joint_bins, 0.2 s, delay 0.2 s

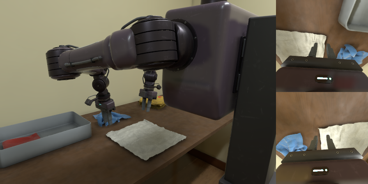R joints 78 46 -91 79 -74 2 32, 539 -242 889, 0 17 -98, -100 -1 0, 30. L joints 78 21 -91 75 -74 -4 53, 531 45 890, 0 -17 -99, 100 1 0, 31. Torso joints 774. Base. Camera -203 531 1271, 70 -67 -25, -68 -73 2

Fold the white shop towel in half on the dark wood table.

123 115 123 115 129 123 129 69 124 114 121 106 128 129 121 71 128 128 128 128
